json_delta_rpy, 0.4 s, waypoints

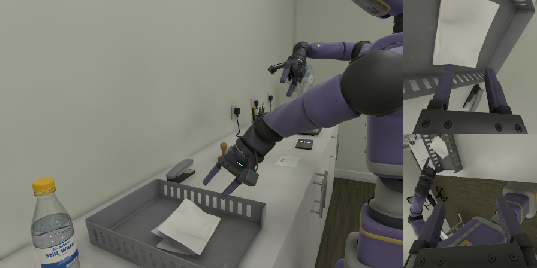R 336 -161 312, 12 70 -71, -13 -69 -71, 68. L 368 331 128, 60 24 -77, 71 28 64, 40. Camera 111 810 387, 50 -83 -24, -86 -51 -4

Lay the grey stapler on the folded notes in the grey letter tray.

{"right": {"position": {"x": 0.7, "y": -0.4, "z": -0.2}}, "left": {"position": {"x": 62.9, "y": -84.3, "z": 57.2}, "rotation": {"roll": 0.2, "pitch": -1.1, "yaw": -7.3}, "grip": 0.92}}
